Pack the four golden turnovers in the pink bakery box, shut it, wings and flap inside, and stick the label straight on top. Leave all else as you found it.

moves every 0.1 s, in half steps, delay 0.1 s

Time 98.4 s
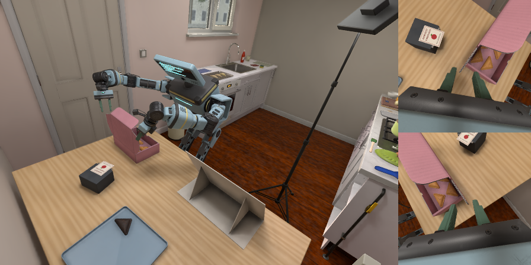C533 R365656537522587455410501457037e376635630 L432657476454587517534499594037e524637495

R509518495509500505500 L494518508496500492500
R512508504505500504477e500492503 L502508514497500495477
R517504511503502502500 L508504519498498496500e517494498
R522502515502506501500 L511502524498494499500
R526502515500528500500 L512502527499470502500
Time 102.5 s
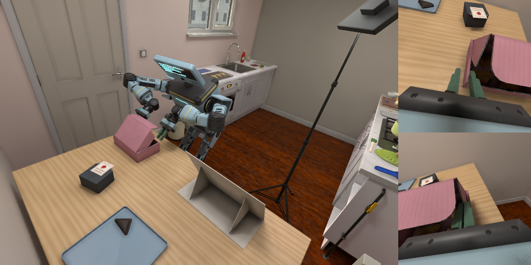C533 R396679549437537431426501568001e375635634 L452682511451567444425502566021e537633492

L516406492479550481500e583452512
L496406505478554480500e556450516
L478424515478556480500e526460515
L452446528478556480500
L431468540478556480500
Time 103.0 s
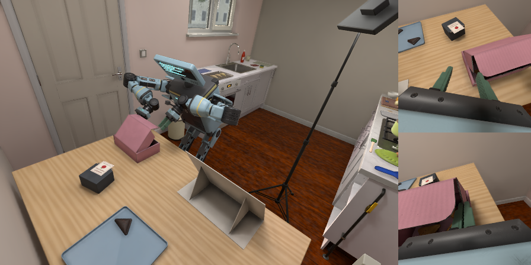C533 R397679549437537431426501568001e375635633 L456660510439566456462524589056e555622495

L412484550476556481500
L405494555476556481500e413478513
L401496557478556480500e408476519
L403496556478556480500e409480525
L405500555478554483500e409490528
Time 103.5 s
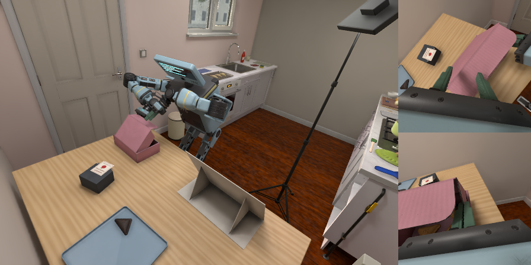C533 R397679549437537431426501568001e375635633 L433655523434571476517546587056e536616498

L415504550481550485500
L435514540486536489500
L455524528491522493500
L474528517
L488526509
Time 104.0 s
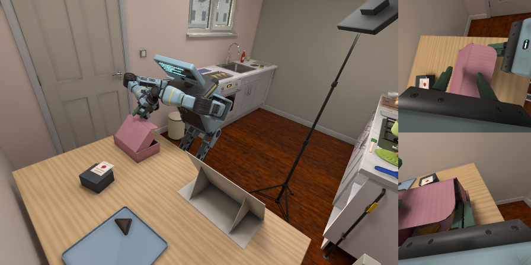C533 R397679549437537431426501567001e375635633 L412658536437577490554553565056e515616505

L496522505
L500520503
L502518501500502500500
R498508499507500495518 L502518501
L502522501
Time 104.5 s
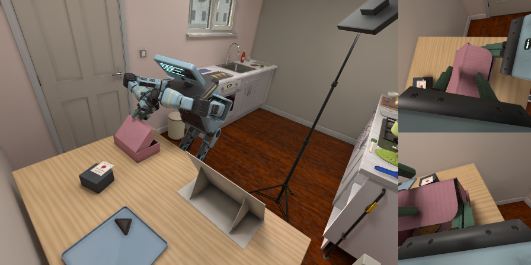C533 R397679549437536431426501567001e375635633 L411662537436576490554554565055e513618505

R500508500511500493500 L503526502
R506500502513498490500 L502528507
R509502512518500484500 L504530508e498504499
R512502520523498477500 L502526507
R510502526524498476500
